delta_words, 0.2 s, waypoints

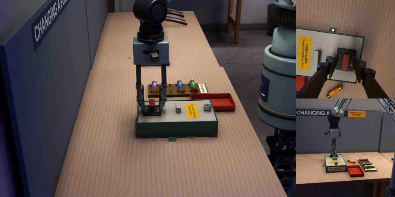R 2 662 1351, 0 100 0, -100 0 -2, 52. Camera 756, -1 43 90, 100 2 0

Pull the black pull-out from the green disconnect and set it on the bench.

R right 0 tipaway 0 close 40
